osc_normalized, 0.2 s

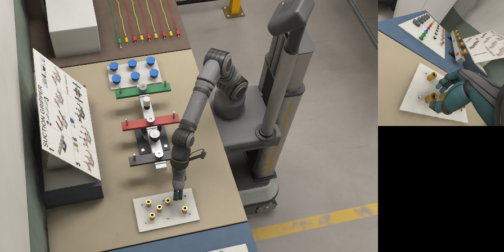R 372 412 872, -1 0 -100, 40 92 -1, 27, tips 13 19 104, 20 59 105, 5 59 105. Base. Camera 602 1211 2491, -17 -54 -82, -97 23 5

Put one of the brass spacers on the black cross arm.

[-0.004, -0.003, -0.069, 0.000, 0.000, 0.000, 0.55, 0.001, 0.024, 0.000, 0.000, -0.019, 0.000, 0.000, -0.024, 0.000, 0.000, 0.000, 0.000]
